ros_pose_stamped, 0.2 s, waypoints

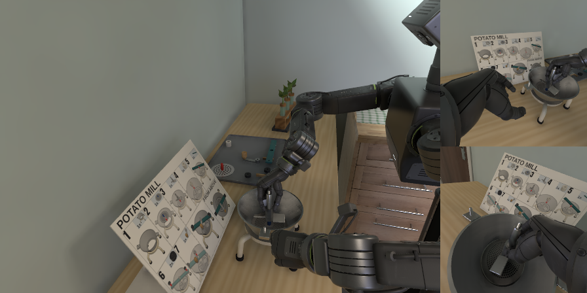R 449 228 960, -9 40 -91, 96 26 2, 8, tips 13 24 104, 13 52 106, 6 38 52, -8 36 47, -18 35 43. L 368 412 1036, -1 -64 -76, -100 0 0, 23, tips 13 -14 104, 13 -64 105, 5 -36 62, -8 -34 56, -17 -33 50. Base. Camera 340 841 1498, 33 -82 -47, -94 -33 -7
right_pose: {position: {x: 0.4487, y: 0.2275, z: 0.9600}, orientation: {x: -0.592, y: -0.778, z: -0.136, w: 0.162}}
right_gripper: {position: 0.0085}
right_thumb: {thumb_x: 0.0131, thumb_y: 0.0238, thumb_z: 0.1040}
right_index: {index_x: 0.0130, index_y: 0.0522, index_z: 0.1057}
right_middle: {middle_x: 0.0058, middle_y: 0.0375, middle_z: 0.0524}
right_ring: {ring_x: -0.0084, ring_y: 0.0358, ring_z: 0.0471}
right_little: {little_x: -0.0181, little_y: 0.0348, little_z: 0.0425}
left_pose: {position: {x: 0.3675, y: 0.4125, z: 1.0360}, orientation: {x: 0.663, y: -0.665, z: 0.241, w: 0.244}}
left_gripper: {position: 0.0231}
left_thumb: {thumb_x: 0.0128, thumb_y: -0.0143, thumb_z: 0.1043}
left_index: {index_x: 0.0128, index_y: -0.0636, index_z: 0.1051}
left_middle: {middle_x: 0.0053, middle_y: -0.0364, middle_z: 0.0624}
left_ring: {ring_x: -0.0083, ring_y: -0.0336, ring_z: 0.0557}
left_little: {little_x: -0.0174, little_y: -0.0328, little_z: 0.0502}
base: {forward: 0.0000, left: 0.0000, turn_left: 0.000}

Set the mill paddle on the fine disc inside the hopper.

right_pose: {position: {x: 0.4484, y: 0.2274, z: 0.9532}, orientation: {x: -0.592, y: -0.776, z: -0.136, w: 0.169}}
right_gripper: {position: 0.0000}
right_thumb: {thumb_x: 0.0155, thumb_y: 0.0442, thumb_z: 0.0965}
right_index: {index_x: 0.0167, index_y: 0.0313, index_z: 0.0974}
right_middle: {middle_x: 0.0058, middle_y: 0.0376, middle_z: 0.0532}
right_ring: {ring_x: -0.0086, ring_y: 0.0351, ring_z: 0.0478}
right_little: {little_x: -0.0175, little_y: 0.0340, little_z: 0.0432}
left_pose: {position: {x: 0.3678, y: 0.4119, z: 1.0365}, orientation: {x: 0.663, y: -0.665, z: 0.241, w: 0.244}}
left_thumb: {thumb_x: 0.0123, thumb_y: -0.0143, thumb_z: 0.1039}
left_index: {index_x: 0.0127, index_y: -0.0642, index_z: 0.1051}
left_middle: {middle_x: 0.0056, middle_y: -0.0361, middle_z: 0.0626}
left_ring: {ring_x: -0.0077, ring_y: -0.0336, ring_z: 0.0553}
left_little: {little_x: -0.0178, little_y: -0.0329, little_z: 0.0501}
base: {forward: -0.0001, left: -0.0001, turn_left: 0.000}
